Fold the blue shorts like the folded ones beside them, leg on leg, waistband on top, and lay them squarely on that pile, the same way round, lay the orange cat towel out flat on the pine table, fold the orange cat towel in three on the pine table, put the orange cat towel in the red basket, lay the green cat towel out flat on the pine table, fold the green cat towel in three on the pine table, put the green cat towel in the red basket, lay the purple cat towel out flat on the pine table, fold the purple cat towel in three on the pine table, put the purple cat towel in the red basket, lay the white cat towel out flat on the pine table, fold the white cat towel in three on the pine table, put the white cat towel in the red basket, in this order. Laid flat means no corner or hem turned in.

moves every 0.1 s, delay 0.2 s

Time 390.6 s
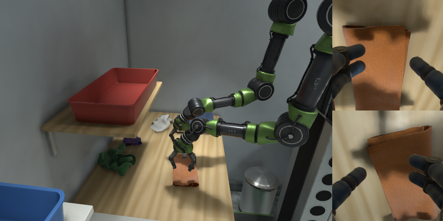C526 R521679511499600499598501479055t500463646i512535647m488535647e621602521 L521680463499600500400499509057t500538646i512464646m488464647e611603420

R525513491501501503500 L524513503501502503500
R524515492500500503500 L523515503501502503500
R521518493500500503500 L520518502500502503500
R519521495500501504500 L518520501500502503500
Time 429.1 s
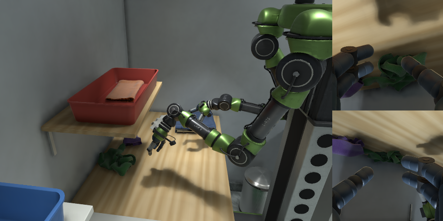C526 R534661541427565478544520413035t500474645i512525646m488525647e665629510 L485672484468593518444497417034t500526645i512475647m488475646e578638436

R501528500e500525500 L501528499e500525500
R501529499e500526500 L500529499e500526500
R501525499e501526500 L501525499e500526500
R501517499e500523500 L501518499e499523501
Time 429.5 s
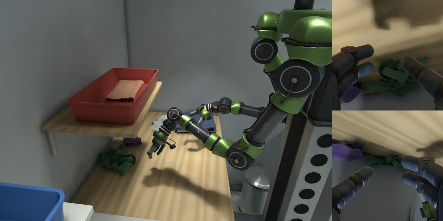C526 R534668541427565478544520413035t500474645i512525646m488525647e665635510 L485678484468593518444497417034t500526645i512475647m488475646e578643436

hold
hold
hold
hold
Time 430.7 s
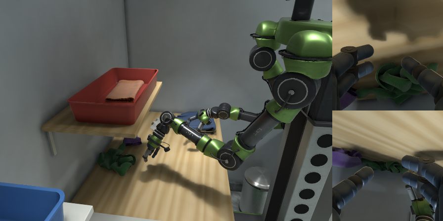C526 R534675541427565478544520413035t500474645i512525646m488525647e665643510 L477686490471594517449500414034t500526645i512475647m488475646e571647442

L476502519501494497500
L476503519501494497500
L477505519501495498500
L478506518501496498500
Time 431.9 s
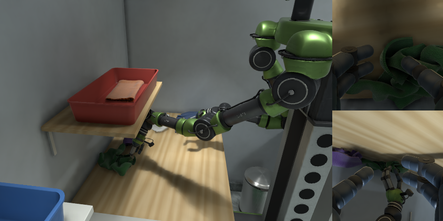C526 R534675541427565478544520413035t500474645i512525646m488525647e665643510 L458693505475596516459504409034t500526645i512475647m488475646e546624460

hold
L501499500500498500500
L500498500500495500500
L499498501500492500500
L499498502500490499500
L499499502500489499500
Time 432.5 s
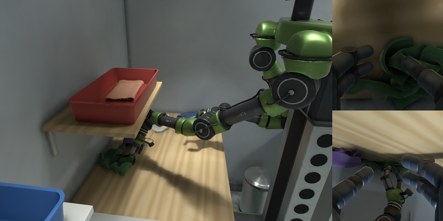C526 R534675541427565478544520413035t500474645i512525646m488525647e665643510 L457693506475595515461504408034t500526645i512475647m488475646e546622461

L499498502500490499500
L499499501500492500500
L499498500500494500500
hold
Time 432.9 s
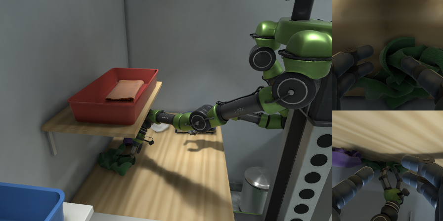C526 R534675541427565478544520413035t500474645i512525646m488525647e665643510 L457693506474596512472505404034t500526645i512475647m488475646e542615465

L501498499
hold
hold
hold
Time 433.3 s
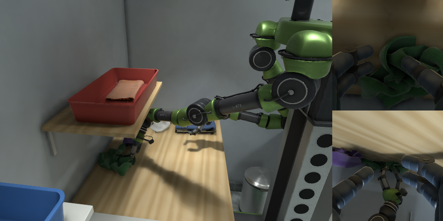C526 R534675541427565478544520413035t500474645i512525646m488525647e665643510 L456693507473596511477505403034t500526645i512475647m488475646e539609467

R501502499 L501501499e496496503
R501508499e500510501 L501508499e497502502
R501516499e500518501 L501515499e497511502
R501521499e499523501 L501521498e499520501
R500519499e499522501 L501518499500500500500e499519501
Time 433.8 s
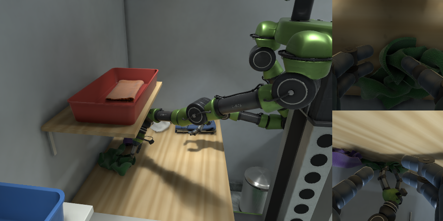C526 R534676541427565478544520413035t500474645i512525646m488525647e665645510 L456694507473596511477504403034t500526645i512475647m488475646e538610468

Re499515501 L501511499e499513500
R501504499 L501504499
hold
hold
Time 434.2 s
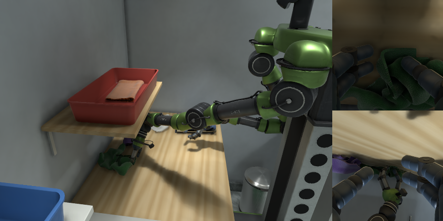C526 R534682541427565478544520413035t500474645i512525646m488525647e665650510 L456700507474596510477504403034t500526645i512475647m488475646e538615468

hold
hold
R500499499 L501499499e502507498
Re499508501 Le504518496
Re499514501 Le506528495
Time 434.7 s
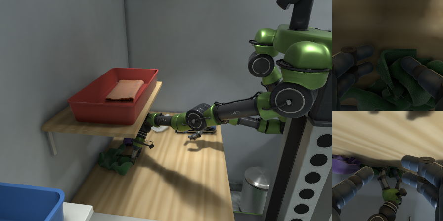C526 R534682541427565478544520413035t500474645i512525646m488525647e665651510 L456700507473596510477504403034t500526645i512475647m488475646e538616468

Re499518501 Lt500501501e507532494
Re498520501 Le506531495
Re498519501 L501500499e504526496
R501500500e498515501 Le502519498
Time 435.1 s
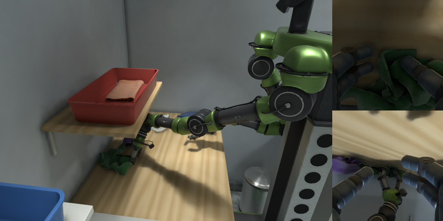C526 R534682541427564478544520413035t500474645i512525646m488525647e665654510 L456700507473596510477504403034t500526645i512475647m488475646e540624466

hold
hold
R500499499
hold
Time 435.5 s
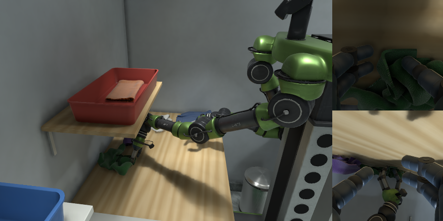C526 R534683541427565478544520413035t500474645i512525646m488525647e664660510 L456700507473596510477504403034t500526646i512475647m488475646e542631465

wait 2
L501498498500499500500
L501496498500498499500
L501493498500498498500t500500499
L501491498500497498500
L503491498500497498500
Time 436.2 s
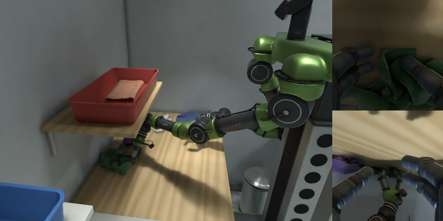C526 R534682541427565478544520413035t500474645i512525646m488525647e664660511 L456700507474596510478504403034t500526646i512475647m488475646e542631465

L505492498500497498500
L507496498500498498500
L508501498t500500501
L507505498
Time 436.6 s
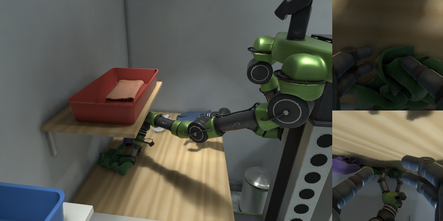C526 R534682541427565478544520413035t500474645i512525646m488525647e664660511 L457697506476597509481504402034t500526645i512475647m488475646e541630466

L505508498
L501509499
L499509499
L495506500
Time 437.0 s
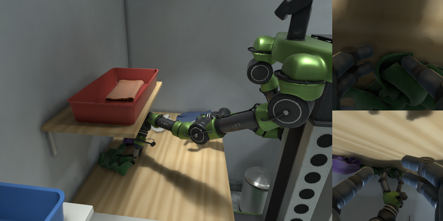C526 R534682541427565478544520413035t500474645i512525646m488525647e664660511 L459698506477597509482505402034t500526646i512475647m488475646e542632465

L494503500
L494500500
L496499499
hold
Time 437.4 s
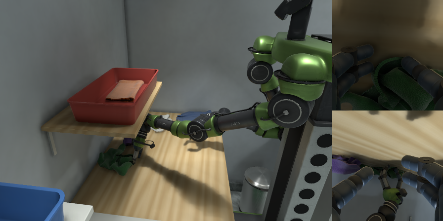C526 R534682541427565478544520413035t500474645i512525646m488525647e664660511 L457701506477597509482505402034t500526646i512475647m488475646e540628466

hold
Lt500500499
hold
hold
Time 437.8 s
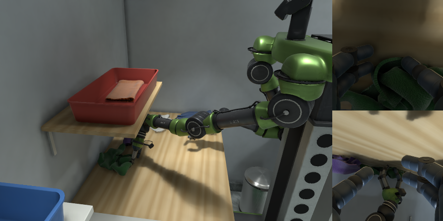C526 R534682541427565478544520413035t500474645i512525646m488525647e664660511 L456701506477597509482505402034t500526645i512475647m488475646e538625467

hold
L501498500
L501497500t500500501
L500496500500501500500
L499496500
L498497500
L497498501
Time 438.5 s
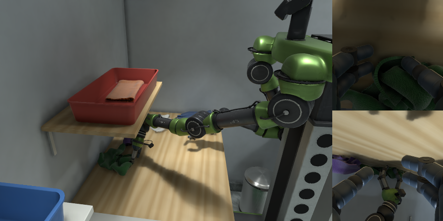C526 R534682541427565478544520413035t500474645i512525646m488525647e664660511 L456700507477597509482504402034t500526646i512475647m488475646e538625467

L498500500
L498501500500500501500
hold
L501501499
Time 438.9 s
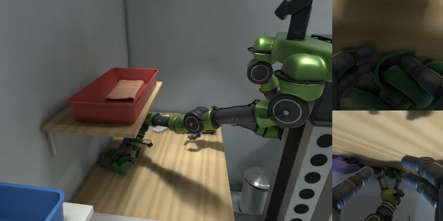C526 R534682541427565478544520413035t500474645i512525646m488525647e664660511 L455701507477597509482504402034t500526646i512475647m488475646e536619469

hold
hold
hold
hold
L501500499t500500499
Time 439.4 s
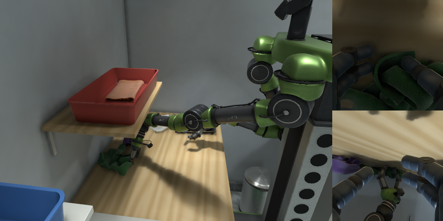C526 R534682541427565478544520413035t500474645i512525646m488525647e664660511 L455701507476597508482504402034t500526646i512475647m488475646e535618469

L501502498
hold
L502501498t500501500
hold
hold
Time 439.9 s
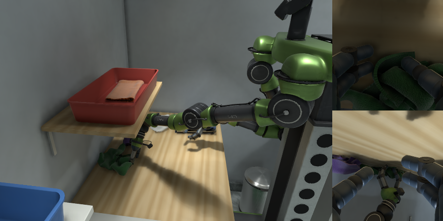C526 R534682541427565478544520413035t500474645i512525646m488525647e664660511 L454701507476597509481504402034t500526645i512475647m488475646e535616470

L502501498
L503502498
L505501498t500501501
L507501497
L510501497
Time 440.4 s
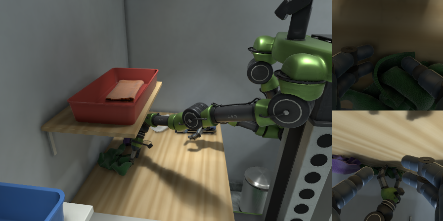C526 R534682541427565478544520413035t500474645i512525646m488525647e664660511 L455701507476597508482504402034t500526645i512475647m488475646e535617469

L512501496
L515501496
L516501495
L517502495
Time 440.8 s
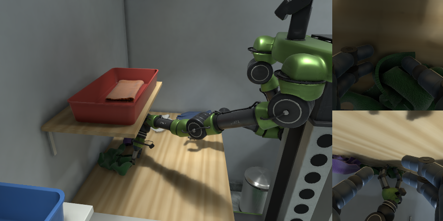C526 R534682541427565478544520413035t500474645i512525646m488525647e664660511 L457701506476597508481504402034t500526645i512475647m488475646e539626467

L518502495
L517501495
L515501495
L511501496
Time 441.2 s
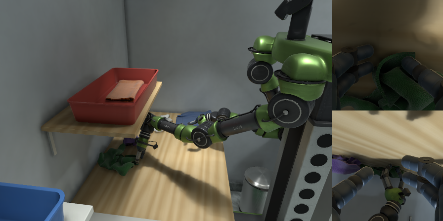C526 R534682541427565478544520413035t500474645i512525646m488525647e664660511 L462701505476597508481504402034t500526646i512475647m488475646e545636464

hold
hold
hold
L502501499
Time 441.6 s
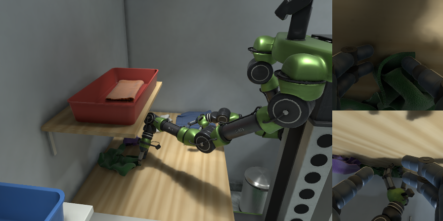C526 R534682541427565478544520413035t500474645i512525646m488525647e664660511 L466701505476597508481504402034t500526646i512475647m488475646e548641462

hold
L503501499
L506501497500501500500
L511502496501502501500
L518502493501503502500
L523501491501503503500
L527501489501504504500
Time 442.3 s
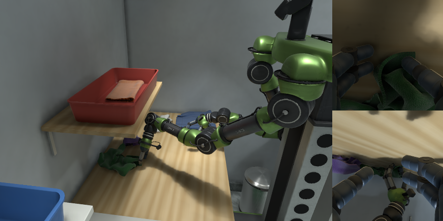C526 R534682541427565478544520413035t500474645i512525646m488525647e664660511 L467701504475597509480504402034t500526646i512475647m488475646e552645460

L528502488501504504500
L528502488501504504500
L528502489501504504500
L528502489501504504500
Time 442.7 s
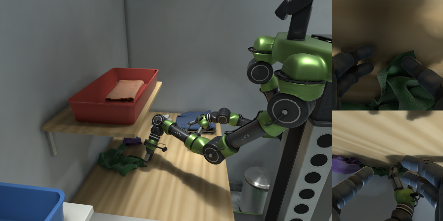C526 R534682541427565478544520413035t500474645i512525646m488525647e664660511 L476701501471595511475504403034t500526646i512475647m488475646e562655454

L528502489501505504500
L526502489500504503500
L524502491500504503500
L519502492500503502500
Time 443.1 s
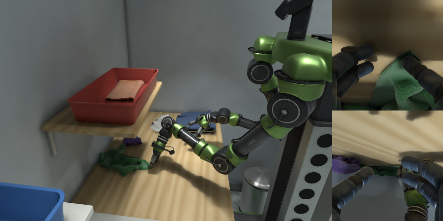C526 R534682541427565478544520413035t500474645i512525646m488525647e664660511 L483701498468594514471504404034t500526646i512475646m488475646e569661449

L514502494
L509502496500501501500
hold
hold
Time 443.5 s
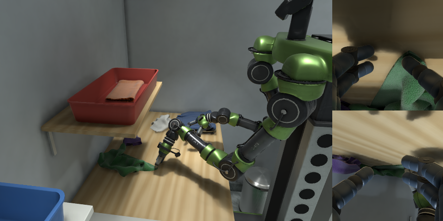C526 R534682541427565478544520413035t500474645i512525646m488525647e664660511 L490701496465592516467504406034t500527646i512475646m488475646e575665444

Li500499501
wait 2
L502499498499500499500t500497499i500501500m500501500
L501497498499499499500t500491497i500505499m500505499
L499493497498497498500t500485495i500510497m500510497
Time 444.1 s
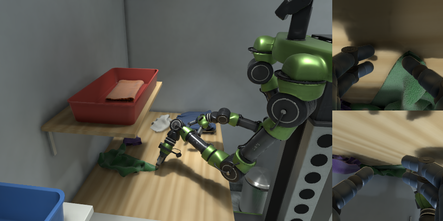C526 R534682541427565478544520413035t500474645i512525646m488525647e664660511 L491701496465592516467504406034t500526646i512476646m488475646e576665444

L496490497498495497500t500484495i500512497m500512497
L493491495497494496500t500506502i500497501m500497501
L492494492497493495500
L490497490497493494500
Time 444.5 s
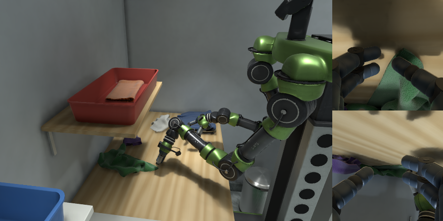C526 R534682541427565478544520413035t500474645i512525646m488525647e664660511 L490699495467593513471503404010t500512641i512485644m488485644e574664445

L490498490497493494500
L490500491498494495500
L490502493498496496500
L492505495
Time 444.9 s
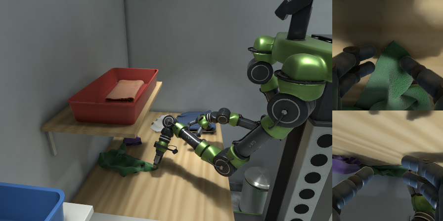C526 R534682541427565478544520413035t500474645i512525646m488525647e664660511 L486698492473596506479501402031t500525645i512477646m488477646e568660449

L494507496
L496507498500499500500
L497505498
hold
